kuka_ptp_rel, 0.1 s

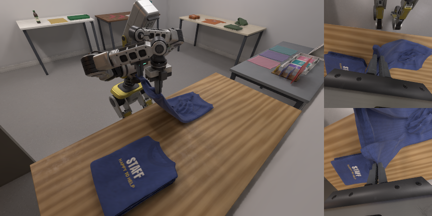R joints 130 33 -102 81 -59 105 -119, 450 -176 1120, 0 0 -100, 21 98 0, 4. L joints 127 -12 -77 76 125 -102 83, 266 -136 1121, 0 0 -100, 21 98 0, 8. Torso joints 327. Base. Camera 881 -612 1540, -52 55 -65, 72 69 2

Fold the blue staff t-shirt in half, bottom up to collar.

R: PTP_REL {A1 0.88, A2 -0.68, A3 -0.49, A4 -1.28, A5 0.67, A6 0.54, A7 -0.59}
R: GRIP(2.3)
L: PTP_REL {A1 2.16, A2 0.07, A3 -1.35, A4 -1.40, A5 2.17, A6 0.29, A7 -1.51}
L: GRIP(7.5)
